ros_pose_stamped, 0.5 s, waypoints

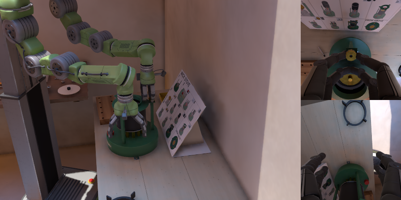R 609 -378 249, 0 0 -100, -96 -27 0, 119, tips 19 -67 146, 18 68 147, -18 67 147, -18 -68 147. L 610 -72 242, 0 0 -100, 43 -90 0, 17, tips 18 17 146, 18 -17 146, -18 -5 141, -18 5 141. Base. Camera 1012 -1473 1034, -23 84 -48, 97 25 -2
right_pose: {position: {x: 0.6093, y: -0.3783, z: 0.2493}, orientation: {x: 0.798, y: -0.603, z: 0.002, w: 0.000}}
right_gripper: {position: 0.1190}
right_thumb: {thumb_x: 0.0188, thumb_y: -0.0673, thumb_z: 0.1464}
right_index: {index_x: 0.0184, index_y: 0.0677, index_z: 0.1466}
right_middle: {middle_x: -0.0184, middle_y: 0.0673, middle_z: 0.1465}
right_ring: {ring_x: -0.0184, ring_y: -0.0678, ring_z: 0.1468}
left_pose: {position: {x: 0.6097, y: -0.0723, z: 0.2416}, orientation: {x: 0.975, y: 0.220, z: -0.001, w: 0.001}}
left_gripper: {position: 0.0172}
left_thumb: {thumb_x: 0.0185, thumb_y: 0.0165, thumb_z: 0.1457}
left_index: {index_x: 0.0184, index_y: -0.0167, index_z: 0.1459}
left_middle: {middle_x: -0.0184, middle_y: -0.0049, middle_z: 0.1411}
left_ring: {ring_x: -0.0184, ring_y: 0.0049, ring_z: 0.1412}
base: {forward: 0.0000, left: 0.0000, turn_left: 0.000}

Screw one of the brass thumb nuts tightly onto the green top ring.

right_pose: {position: {x: 0.6093, y: -0.3778, z: 0.2495}, orientation: {x: 0.798, y: -0.603, z: 0.002, w: 0.000}}
right_gripper: {position: 0.1192}
right_index: {index_x: 0.0184, index_y: 0.0679, index_z: 0.1465}
right_middle: {middle_x: -0.0184, middle_y: 0.0669, middle_z: 0.1467}
right_ring: {ring_x: -0.0184, ring_y: -0.0674, ring_z: 0.1475}
left_pose: {position: {x: 0.6093, y: -0.0640, z: 0.2427}, orientation: {x: 1.000, y: 0.030, z: 0.000, w: 0.002}}
left_gripper: {position: 0.0023}
left_thumb: {thumb_x: 0.0181, thumb_y: -0.0102, thumb_z: 0.1316}
left_index: {index_x: 0.0194, index_y: 0.0226, index_z: 0.1227}
left_middle: {middle_x: -0.0184, middle_y: 0.0197, middle_z: 0.1257}
left_ring: {ring_x: -0.0184, ring_y: -0.0197, ring_z: 0.1257}
base: {forward: 0.0001, left: -0.0001, turn_left: 0.000}
